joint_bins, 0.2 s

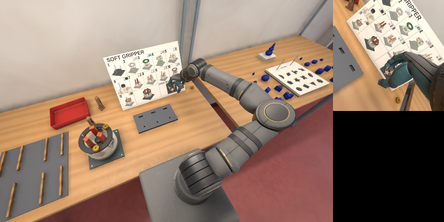R joints 89 66 92 108 -67 47 1, 499 -121 123, 0 1 -100, 95 31 0, 38, tips 12 14 105, 20 64 106, 6 64 106. Torso joints 523. Base. Camera 7 130 662, 55 -22 -80, -38 -93 0

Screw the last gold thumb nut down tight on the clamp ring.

118 127 110 107 117 120 144 119 128 128 128 128 128 128 128 128 128 128 128 128 128
